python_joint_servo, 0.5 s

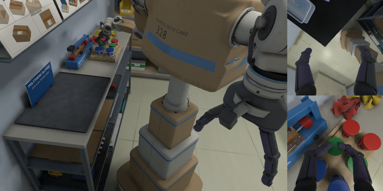R joints -30 23 78 76 -23 -50 145, -52 -825 98, -8 -64 -76, -99 12 0, 14, tips 0 -16 146, 0 15 146. L joints -19 147 18 107 -58 45 -130, 348 398 419, 0 0 -100, 0 -100 0, 126, tips 0 75 146, 0 -74 147. Torso joints 660. Base. Camera 638 462 722, -53 -58 -62, -77 63 6
right.servo_j([-0.532, 0.399, 1.369, 1.326, -0.403, -0.881, 2.539])
right.gripper.move(0.014)
right.move_thumb(0.000, -0.016, 0.146)
right.move_index(0.000, 0.015, 0.146)
left.servo_j([-0.336, 2.560, 0.313, 1.862, -1.008, 0.791, -2.270])
left.gripper.move(0.126)
left.move_thumb(0.000, 0.075, 0.146)
left.move_index(0.000, -0.074, 0.147)
torso.move(0.660)
base.move(0.000, 0.000, 0.000)

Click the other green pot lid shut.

right.servo_j([-0.522, 0.409, 1.334, 1.260, -0.362, -0.837, 2.517])
right.gripper.move(0.000)
right.move_thumb(0.000, -0.004, 0.141)
right.move_index(0.000, -0.001, 0.140)
left.servo_j([-0.335, 2.564, 0.319, 1.865, -1.009, 0.793, -2.262])
